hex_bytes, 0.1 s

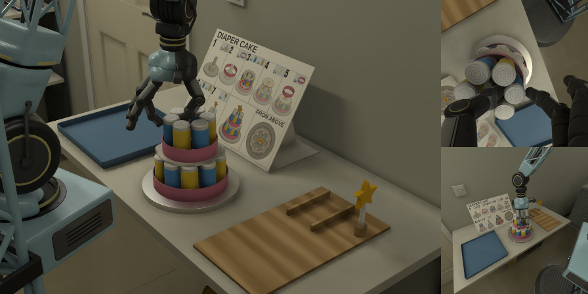R -118 639 1347, -5 100 -1, -99 -5 -14, 40, tips 0 -33 176, 30 98 175, 0 31 179, -30 98 175. Base. Camera 839, 0 47 88, 100 0 0

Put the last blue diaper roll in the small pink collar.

8008037D8800800800A4F80080080080085A7C680080E7FD8008677C0800800800
